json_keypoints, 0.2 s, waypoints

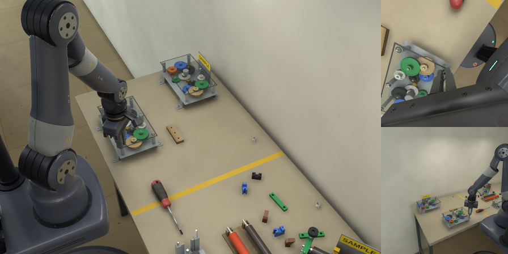R 287 160 909, -1 0 -100, -69 -73 1, 8. Base. Camera 78 -800 1907, 31 65 -70, 90 -44 -1
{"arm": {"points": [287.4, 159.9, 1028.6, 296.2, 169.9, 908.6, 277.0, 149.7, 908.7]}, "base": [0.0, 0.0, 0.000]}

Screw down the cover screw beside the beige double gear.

{"arm": {"points": [288.1, 160.6, 1029.2, 296.1, 163.3, 909.1, 277.2, 156.6, 909.4]}, "base": [0.0, 0.2, 0.000]}
